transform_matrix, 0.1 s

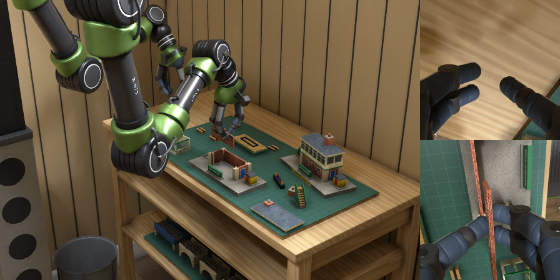R 489 -59 118, -10 1 -99, -99 1 10, 0, tips 0 -7 144, 12 8 146, -12 7 146. L 575 338 93, 0 0 -100, 34 -94 0, 18, tips 0 18 145, 12 -17 147, -12 -17 147. Base. Camera -471 -1318 862, 53 73 -44, 81 -59 -1
right matrix: -0.008 -0.995 -0.102 0.489 -1.000 0.007 0.007 -0.059 -0.006 0.102 -0.995 0.118; gripper: 0.000; thumb: 0.000 -0.007 0.144; index: 0.012 0.008 0.146; middle: -0.012 0.007 0.146
left matrix: 0.941 0.339 0.002 0.575 0.339 -0.941 -0.003 0.338 0.001 0.003 -1.000 0.093; gripper: 0.018; thumb: 0.000 0.018 0.145; index: 0.012 -0.017 0.147; middle: -0.012 -0.017 0.147
base: 0.000 0.000 0.000

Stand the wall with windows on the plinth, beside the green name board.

right matrix: 0.001 -0.994 -0.111 0.455 -1.000 0.000 -0.003 -0.104 0.003 0.111 -0.994 0.106; thumb: 0.000 0.022 0.125; index: 0.012 -0.017 0.132; middle: -0.012 -0.019 0.131
left matrix: 0.941 0.339 0.002 0.575 0.339 -0.941 -0.002 0.338 0.002 0.003 -1.000 0.093; gripper: 0.017; thumb: 0.000 0.017 0.145; index: 0.012 -0.016 0.146
